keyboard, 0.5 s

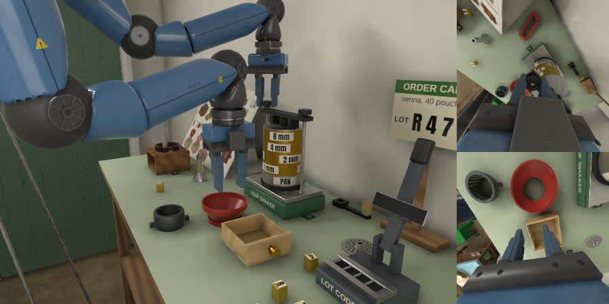R -2 238 627, 0 100 -1, 92 0 38, 38. L 101 104 867, -1 100 0, 92 1 -38, 29. Base. Camera 361, 0 27 96, 100 2 0

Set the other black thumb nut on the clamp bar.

L> a1 f3 e11 x29
